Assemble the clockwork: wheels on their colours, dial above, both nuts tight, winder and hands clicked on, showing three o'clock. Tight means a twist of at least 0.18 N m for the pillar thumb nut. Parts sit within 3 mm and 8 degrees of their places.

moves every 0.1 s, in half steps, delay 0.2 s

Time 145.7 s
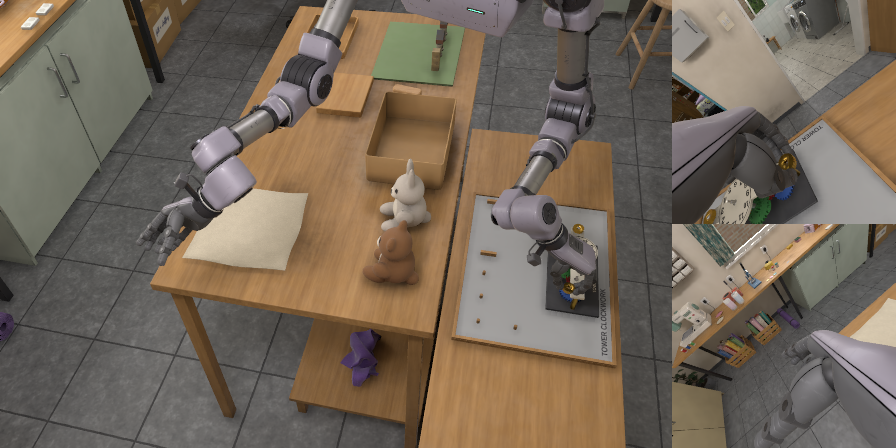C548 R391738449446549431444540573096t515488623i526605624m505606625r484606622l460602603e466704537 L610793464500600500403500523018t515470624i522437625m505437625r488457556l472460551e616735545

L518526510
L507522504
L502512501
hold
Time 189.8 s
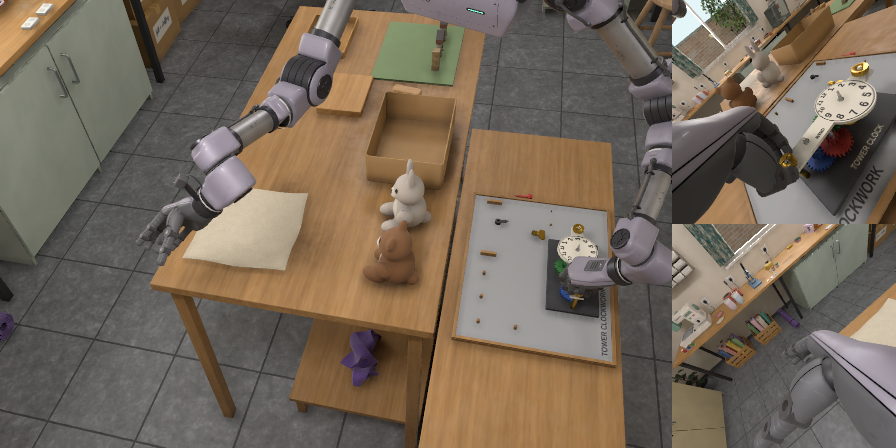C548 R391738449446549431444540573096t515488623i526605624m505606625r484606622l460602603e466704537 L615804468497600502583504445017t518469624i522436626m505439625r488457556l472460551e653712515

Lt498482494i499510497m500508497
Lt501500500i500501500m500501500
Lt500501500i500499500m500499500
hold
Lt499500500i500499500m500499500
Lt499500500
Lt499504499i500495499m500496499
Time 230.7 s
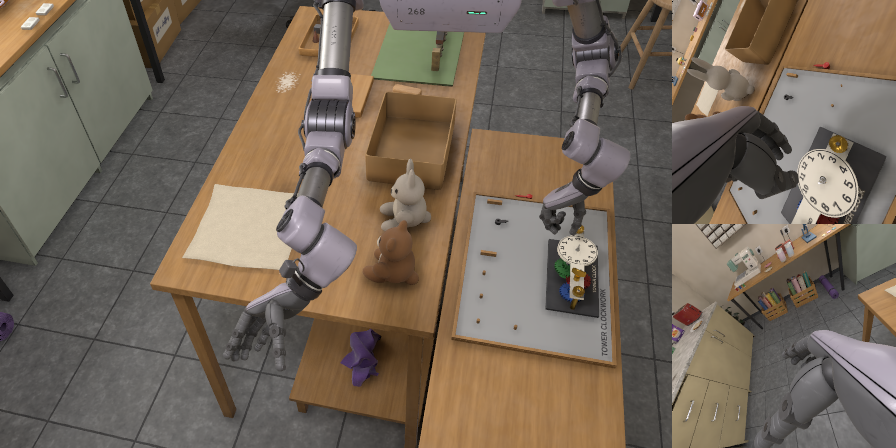C548 R444737393478549416420540544096t515488623i526605624m505606625r484606622l460602603e478704504 L611793506511593464576469443024t515473624i522433625m505433625r489460566l473463560e633725584

L503500500 B439495425
B437495422
B438495424
B441495427
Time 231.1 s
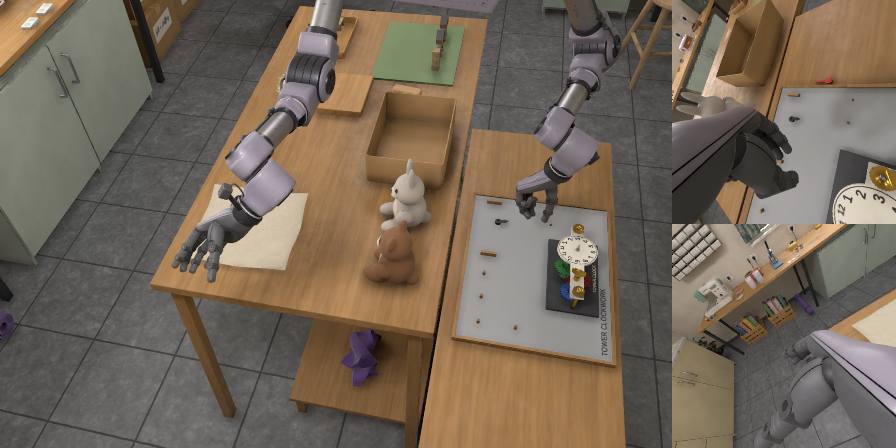C548 R411738443461549422431540560096t515488623i526605624m505606625r484606622l460602603e467704544 L597793518504593463562469428024t515473624i522433625m505433625r489460566l473463560e636725589

B446495432
B451495439
B458495449
B467496459
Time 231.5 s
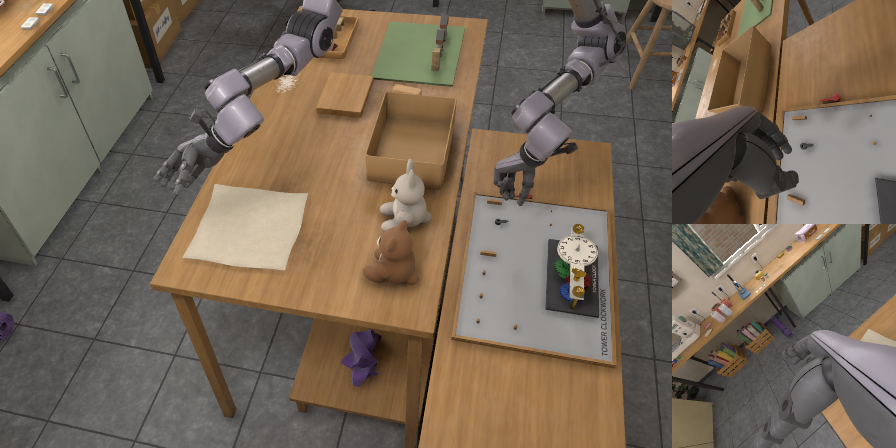C548 R388738502444549433446540574096t515488623i526605624m505606625r484606622l460602603e465704588 L587793534495593463544469416024t515473624i522433625m505433625r489460566l473463560e640725594

B477497470
B486498482
hold
hold
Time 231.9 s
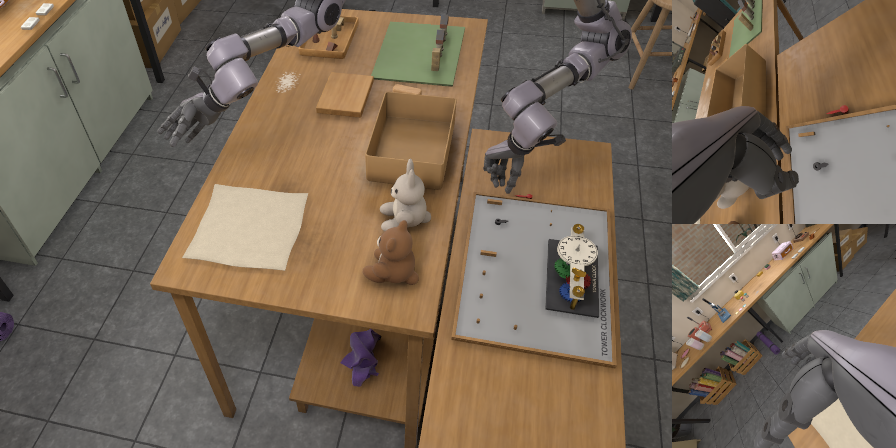C548 R381738538436549441456540580096t515488623i526605624m505606625r484606622l460602603e469704613 L583793544491593464533469411024t515473624i522433625m505433625r489460566l473463560e643725597

hold
hold
hold
hold
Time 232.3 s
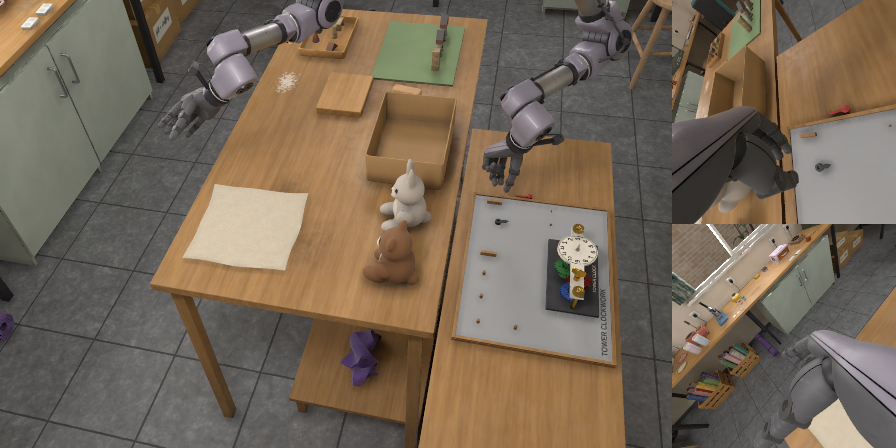C548 R381738540435549441457540581096t515488623i526605624m505606625r484606622l460602603e469704615 L582793544490593464532469411024t515473624i522433625m505433625r489460566l473463560e644724597

hold
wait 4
L500504497
L501520490510500498500
L499538480518500494500
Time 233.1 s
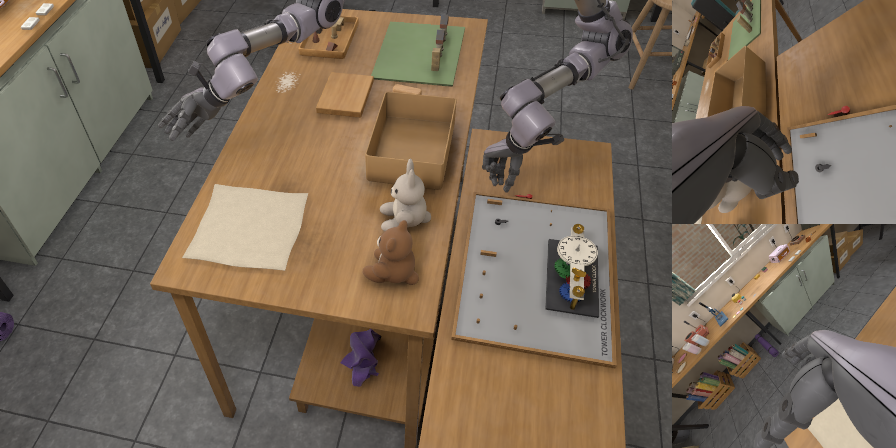C548 R381738541435549442457540581096t515488623i526605624m505606625r484606622l460602603e469704615 L582793544490593464532469411024t515473624i522433625m505433625r489460566l473463560e644724597

L498554472526500491500
L498564475535500490500
L497564479535500490500
L499562483529500491500
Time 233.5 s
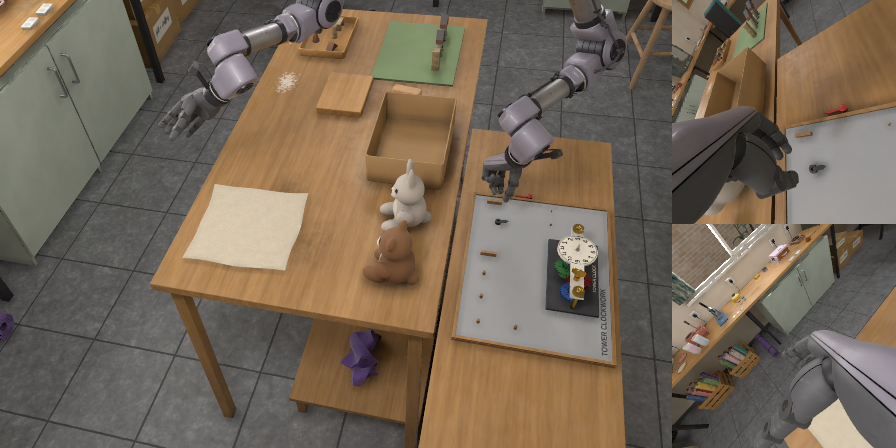C548 R381738541435549442457540581096t515488623i526605624m505606625r484606622l460602603e469704615 L582801541493597476531479407024t515473624i522433625m505433625r489460566l473463560e637728589

L499552492521500494500
L500540497512498495500
L500532500505498497500
L500524500
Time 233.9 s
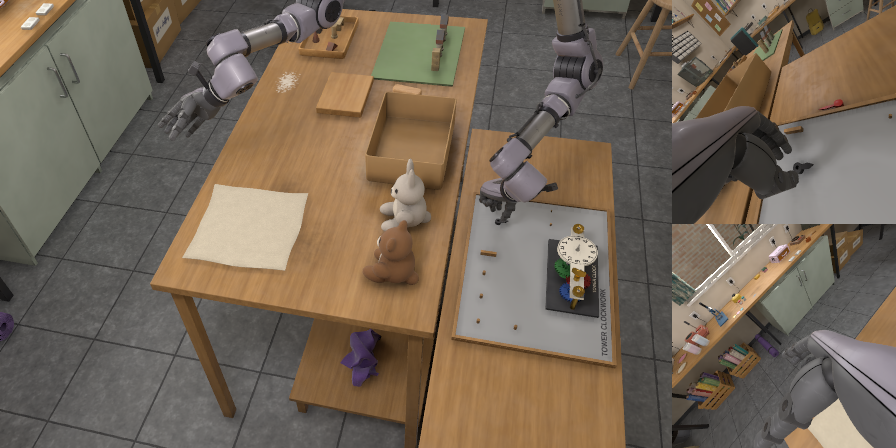C548 R381738541435549442457540581096t515488623i526605624m505606625r484606622l460602603e469704615 L582815538499600498530499405024t515473624i522433625m505433625r489460566l473463560e621733577

L501516498
L501512498
hold
hold
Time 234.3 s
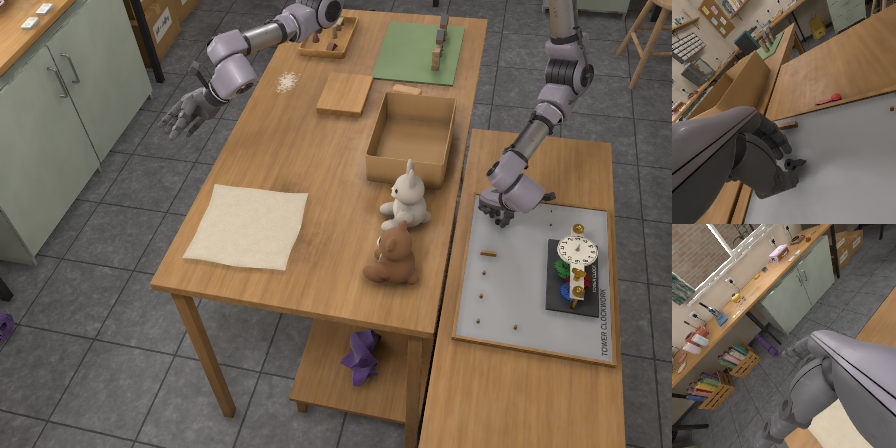C548 R381738541435549442457540581096t515488623i526605624m505606625r484606622l460602603e469704615 L582819538500600500531500405024t515473624i522433625m505433625r489460566l473463560e618734576

hold
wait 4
Lt500495500i500504500m500504500
Lt500494500i500505500m500505500
Lt500494500i500505500m500505500
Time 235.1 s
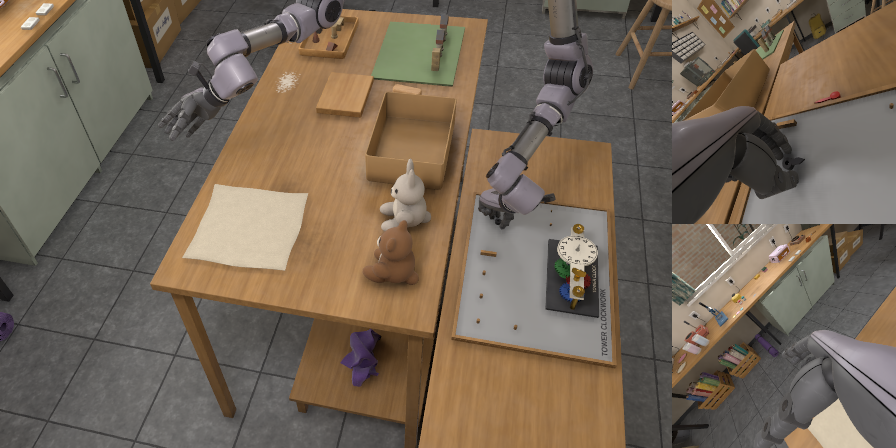C548 R381738541435549442457540581096t515488623i526605624m505606625r484606622l460602603e469704615 L582820538500600500531500405023t515472625i522434625m505434625r489460566l473463560e618734576

Lt500495500i499505500m500505500
Lt500495500i499505500m500505500
Lt500497499i500502499m500502499
Lt501493497i500503498m500503498r500500498l500500498
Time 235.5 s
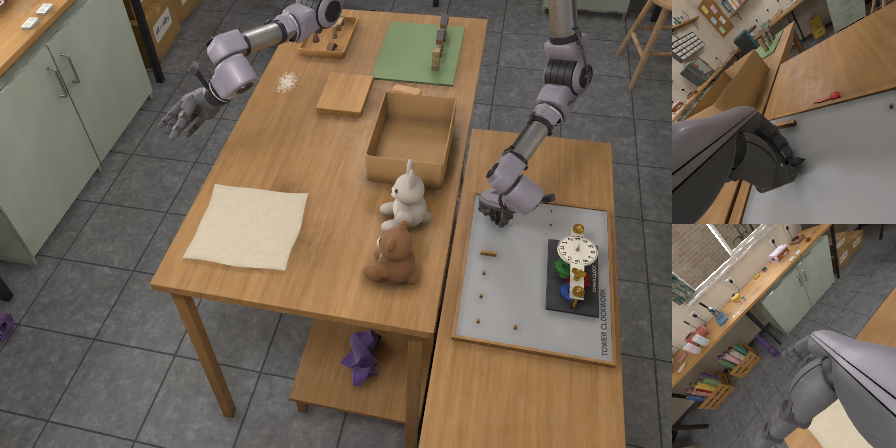C548 R381738541435549442457540581096t515488623i526605624m505606625r484606622l460602603e469704615 L582820538500600500531500405011t515466625i522440626m505440625r489460566l473463560e618734576

Lt501488496i500505498m500504498r500500497
Lt501488496i500506498m500505498r500500497l500500497
L498502499r500500497
Lr500500497l500500498
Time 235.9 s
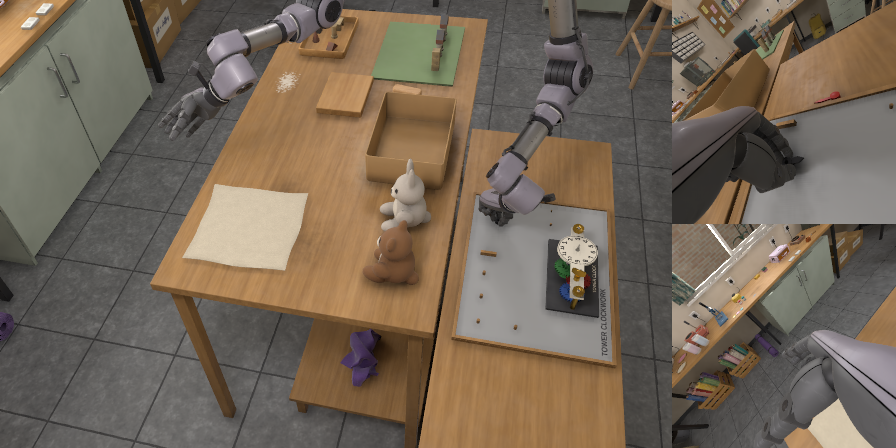C548 R381738541435549442457540581096t515488623i526605624m505606625r484606622l460602603e469704615 L582820538500600500531500405007t515463624i522441625m505441625r489460563l473463558e618734576

Lr500500497l500500498
Lr500500497l500500498
hold
Lr500499497l500499498
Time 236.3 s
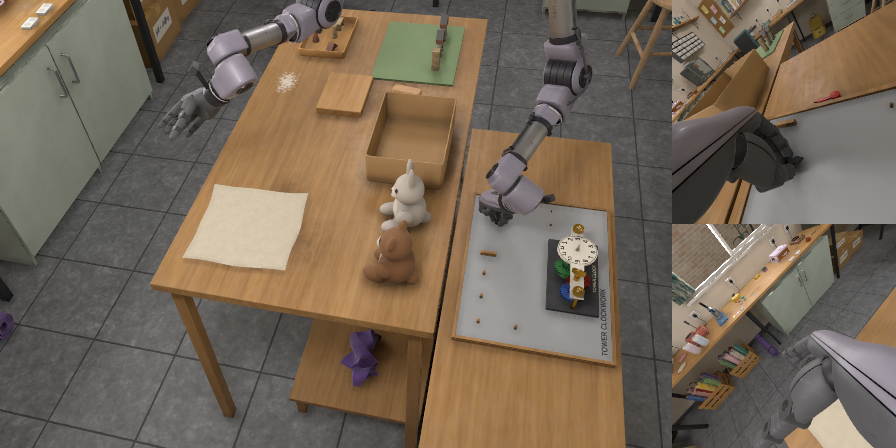C548 R381738541435549442457540581096t515488623i526605624m505606625r484606622l460602603e469704615 L582820538500600500531500405007t515463624i522441625m505441625r489460560l473462555e618734576

L502494501
L502480501
L503464497500496500500t501490497m500506498r500499499l500499498
L507450492500486500500
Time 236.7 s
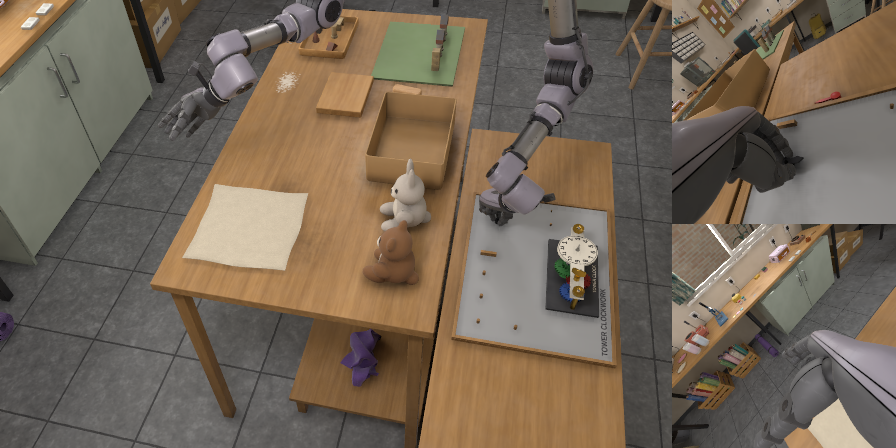C548 R381738541435549442457540581096t515488623i526605624m505606625r484606622l460602603e469704615 L582819538500600500531500405007t515463624i522441625m505441625r488459557l473462553e618734576

L516444485502474501500
L527442475502466501500r500498499l500499499
L532448469502464501500
L533456465500462503500
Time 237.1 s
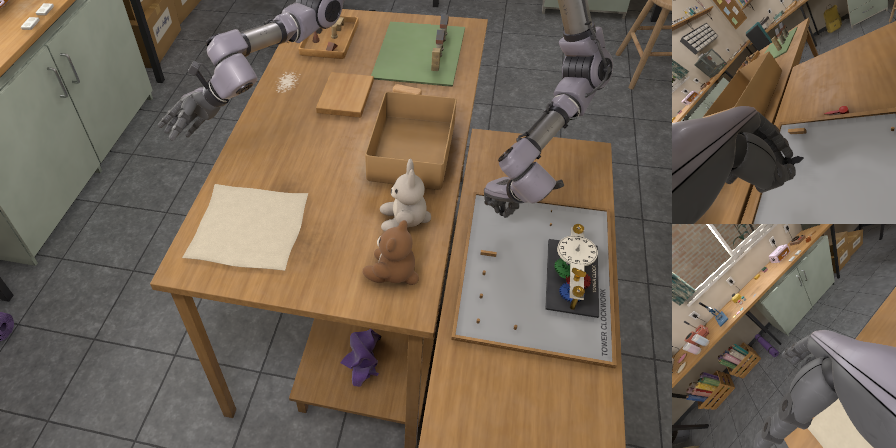C548 R381738541435549442457540581096t515488623i526605624m505606625r484606622l460602603e469704615 L585808536500600500544500410007t515464624i522441625m505442625r488458556l472461551e628731575

L536466465500462503500
L536472465502462501500
L536476465502460501500
L537478463500462503500
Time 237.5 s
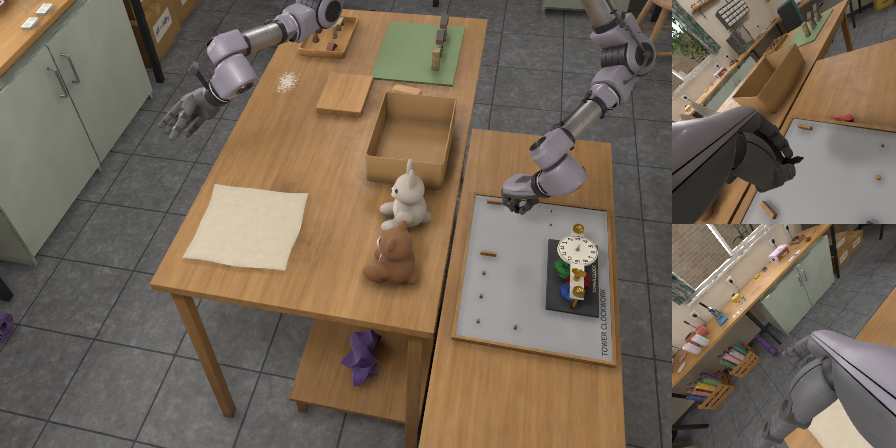C548 R381738541435549442457540581096t515488623i526605624m505606625r484606622l460602603e469704615 L592800529499600500567500426007t515464624i522441625m505442625r488457555l472460551e646719568

L539480465500462503500
L537484463502462501500
L537486463502462501500
L537488463500462500500
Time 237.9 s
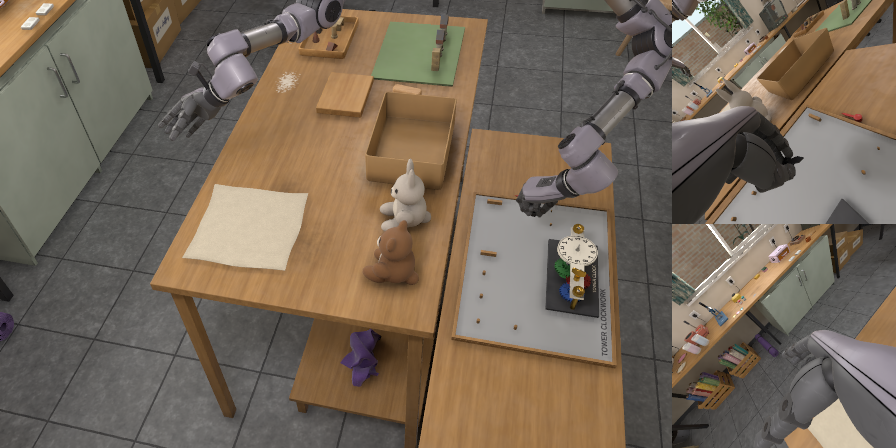C548 R381738541435549442457540581096t515488623i526605624m505606625r484606622l460602603e469704615 L600795521498600500585502448007t515464624i522441625m505442625r488457555l472460551e658704561

L541490462500462500500
L541492462502460501500
L541494459500462503500
L544496459499462502500
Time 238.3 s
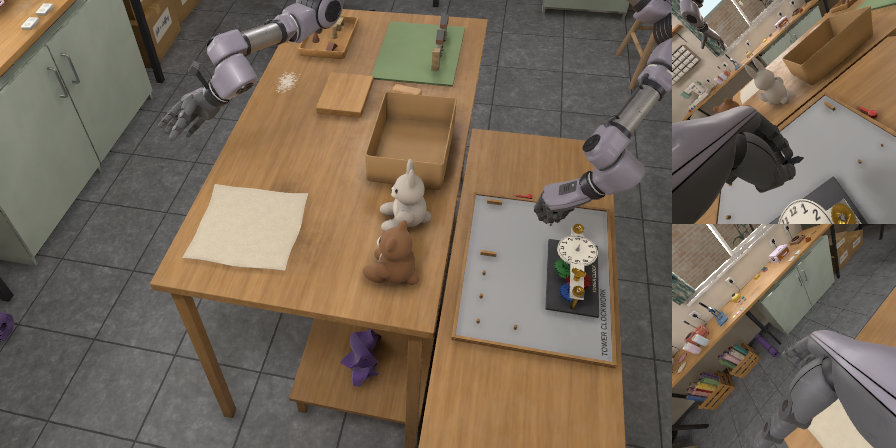C548 R381738541435549442457540581096t515488623i526605624m505606625r484606622l460602603e469704615 L608792513498600501597502475007t515464624i522441625m505442625r488457555l472460551e664691554

L545502457500464500500
L541508462502470501500
L530514468502474501500
L522520477500480500500
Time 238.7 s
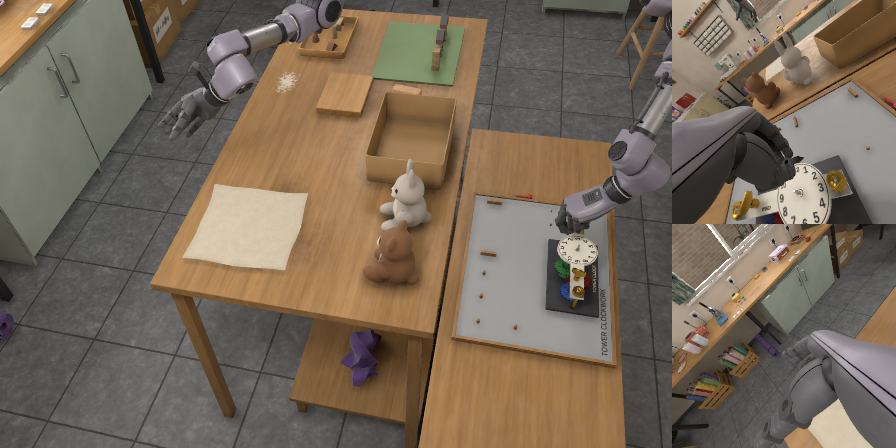C548 R381738541435549442457540581096t515488623i526605624m505606625r484606622l460602603e469704615 L619792503496600500600504505007t515464624i522441625m505442625r488457555l472460551e665684550

L512522489500488500500
L505520497
L501514498
hold
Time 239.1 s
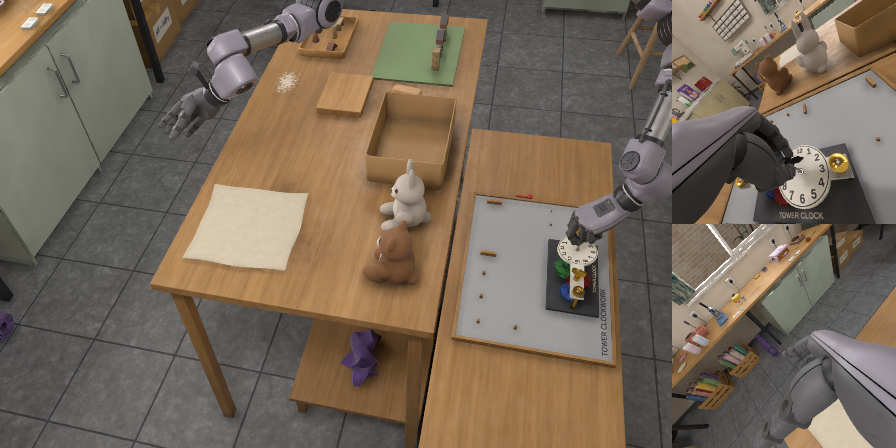C548 R381738541435549442457540581096t515488623i526605624m505606625r484606622l460602603e469704615 L622796500496600501599504515007t515464624i522441625m505442625r488457555l472460551e664688552

hold
hold
hold
hold
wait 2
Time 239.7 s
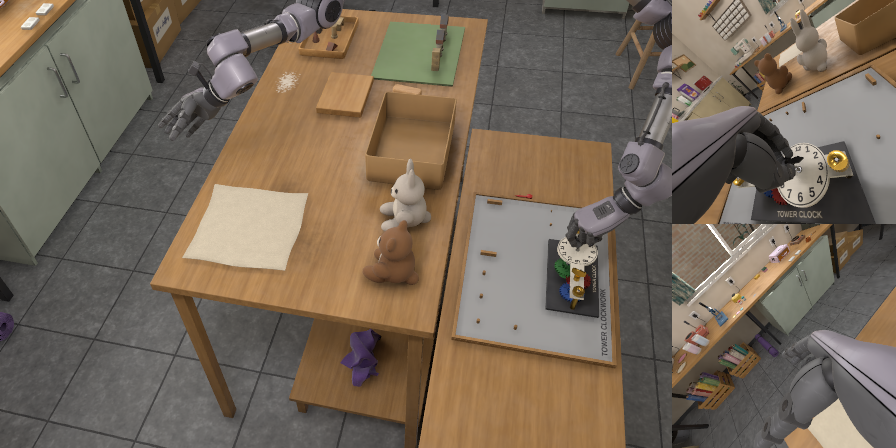C548 R381738541435549442457540581096t515488623i526605624m505606625r484606622l460602603e469704615 L622797500496600500599504515007t515464624i522441625m505442625r488457555l472460551e663691553

L500502503
L502506504497504500500
L502510504
L502510501498502499500
L500510500
L500512500
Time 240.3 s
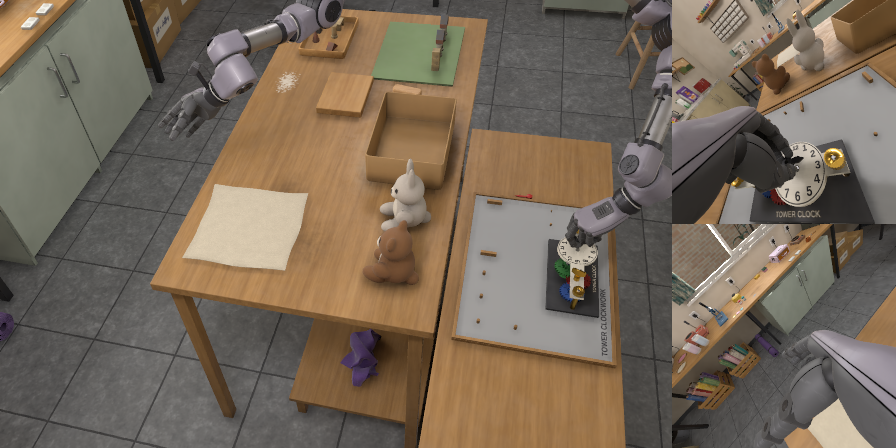C548 R381738541435549442457540581096t515488623i526605624m505606625r484606622l460602603e469704615 L622799500496600499599504513007t515464624i522441625m505442625r488457555l472460551e663693554

L500512500
L500512500
L500512500
L502512501
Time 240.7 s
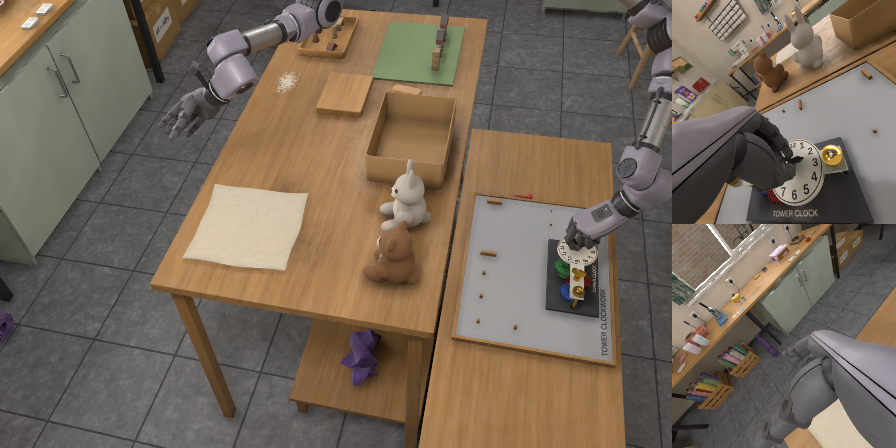C548 R381738541435549442457540581096t515488623i526605624m505606625r484606622l460602603e469704615 L622801500497600499599503513007t515464624i522441625m505442625r488457555l472460551e662695555

L500508500
L500506500
hold
hold
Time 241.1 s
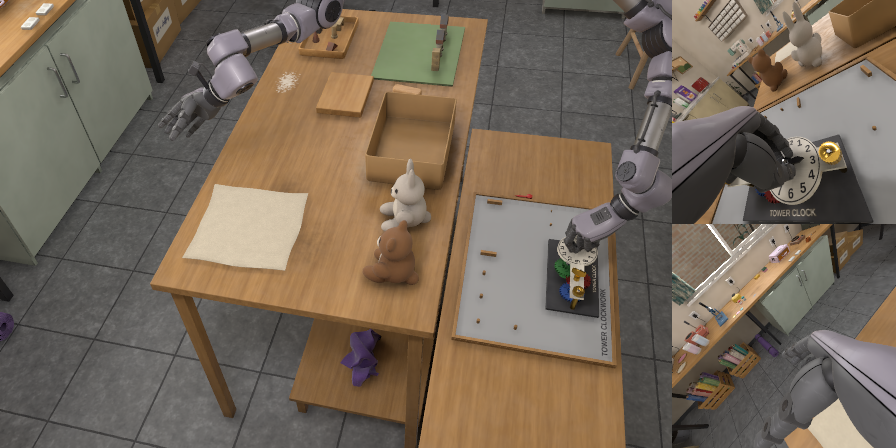C548 R381738541435549442457540581096t515488623i526605624m505606625r484606622l460602603e469704615 L622804500497600499599503513007t515464624i522441625m505442625r488457555l472460551e660698556

L500500500
hold
hold
Lm500506497
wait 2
Lt500495499i500503500m500503499
Lt500499500i500500501m500500501
Lt500501500i500499500m500499500
hold
Lt500501499i500499499m500499499
Li500498500m500498500
Lt500502500i500497500m500497500
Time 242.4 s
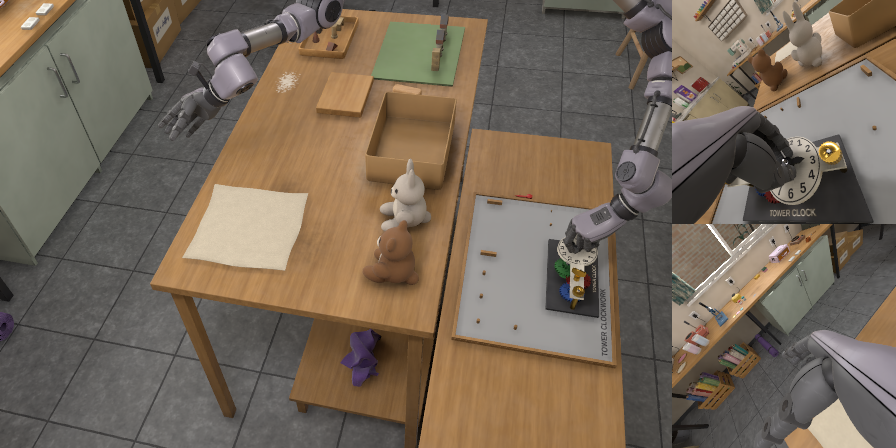C548 R381738541435549442457540581096t515488623i526605624m505606625r484606622l460602603e469704615 L622803500497600499599503513010t515466624i522440625m505441625r488457555l472460551e660698556

hold
Lt500502500i500499500m500498500r500501503l500501502
L500498500t500502500r500503506l500501504
L500496500r500503506l500501504
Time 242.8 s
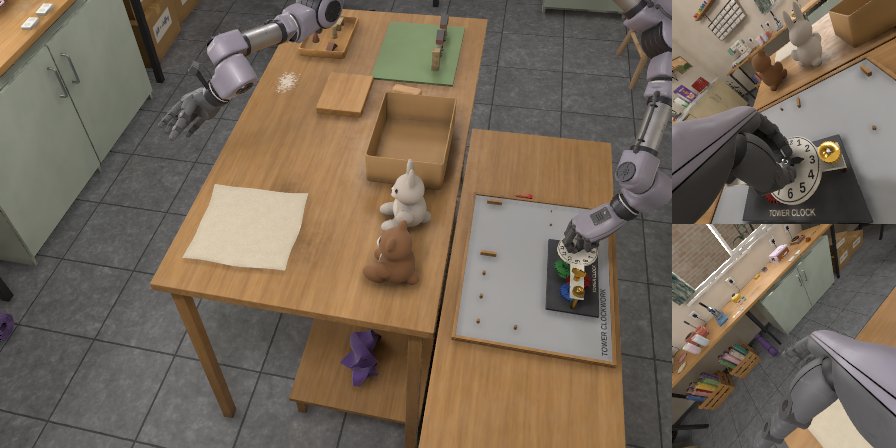C548 R381738541435549442457540581096t515488623i526605624m505606625r484606622l460602603e469704615 L622804500497600499599503513014t515467624i522437625m505438625r488457555l472460551e660698556

L500492500r500502506l500501505
L500490500r500501505l500501504
L500486500l500501504
L500488500
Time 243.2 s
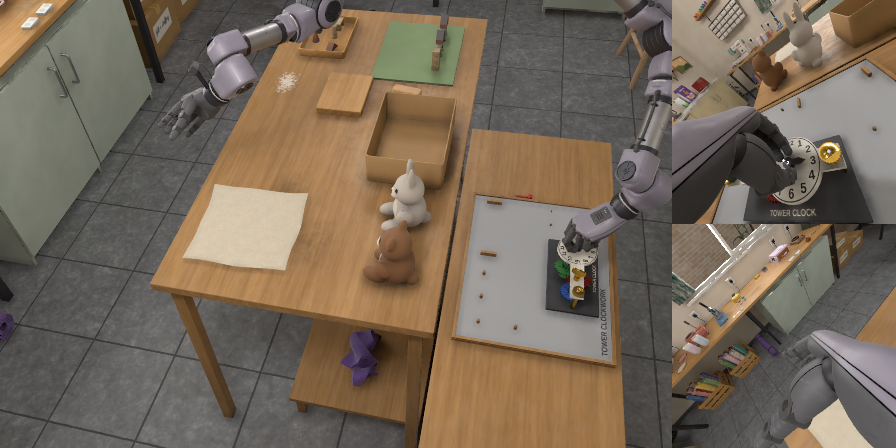C548 R381738541435549442457540581096t515488623i526605624m505606625r484606622l460602603e469704615 L622803500497600499599503513017t515469624i522437625m505437625r489460562l473461556e661697556

hold
hold
hold
hold
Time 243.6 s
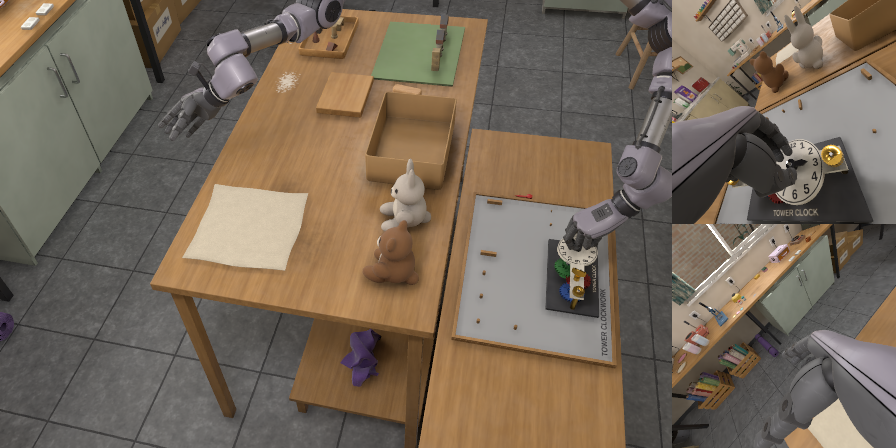C548 R381738541435549442457540581096t515488623i526605624m505606625r484606622l460602603e469704615 L623801500497600499599503513017t515469624i522437625m505437625r489460566l473462560e662695555

hold
L498500499501500496500t500498500i500502500m500503500
L497500497502500494500t500497500i500504500m500504500
L496498499501500496500m500504500
L498498499t500497500i500504500m500505500
L500500500i500504500m500505500
